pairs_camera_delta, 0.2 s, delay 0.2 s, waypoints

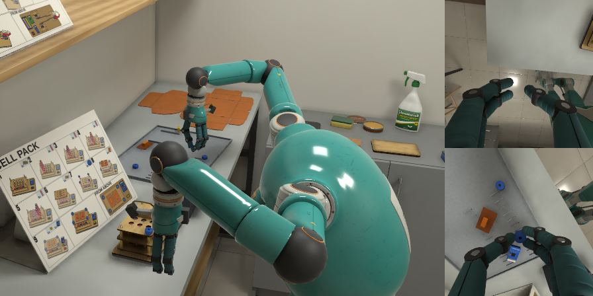R -97 -9 1849, -7 91 41, 69 35 -64, 10, tips 0 -14 145, 12 13 146, -12 13 146. L -114 235 1133, -6 91 41, 14 -40 90, 17, tips 0 18 145, 12 -17 146, -12 -17 147. Base. Camera 858, 6 -91 -41

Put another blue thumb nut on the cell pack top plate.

R: position x=-17 y=+11 z=-57 rotation rx=+0.9 ry=-14.9 rz=-6.7 grip=-10 thumb thumb_x=+0 thumb_y=+8 thumb_z=-3 index index_x=+0 index_y=-6 index_z=-2 middle middle_x=+0 middle_y=-6 middle_z=-3 | L: position x=+0 y=+0 z=+0 rotation rx=+0.1 ry=+0.0 rz=+0.0 grip=-1 thumb thumb_x=+0 thumb_y=+0 thumb_z=+0 index index_x=+0 index_y=+0 index_z=+0 middle middle_x=+0 middle_y=+1 middle_z=+0 | base forward=+0 left=+1 turn_left=+0.0
